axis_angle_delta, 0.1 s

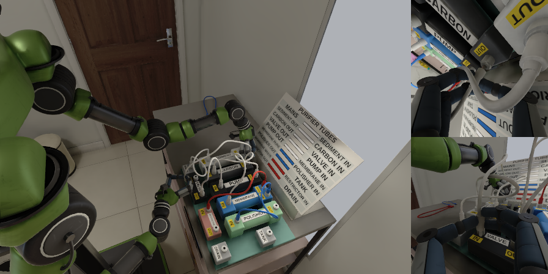R 422 43 970, 89 44 12, 44 -90 8, 4, tips 0 -10 125, 12 11 130, -12 12 131. L 720 21 960, -10 -68 -73, 81 37 -46, 0, tips 0 6 126, 12 -15 131, -12 3 125. Base. Camera 250 -514 1757, 30 65 -70, 91 -41 1

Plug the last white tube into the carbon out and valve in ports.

right position: 0.1 0.0 0.0; gripper: 0.0; thumb: 0.0 1.9 -1.5; index: 0.0 -1.9 -1.2; middle: 0.0 -2.0 -1.3
left position: -0.1 0.0 -0.6; rotation: 0.29 0.94 0.17 0.2; thumb: 0.0 -1.9 -1.6; index: 0.0 2.5 -1.4; middle: 0.0 0.8 -0.7
base: 0.0 0.0 0.0
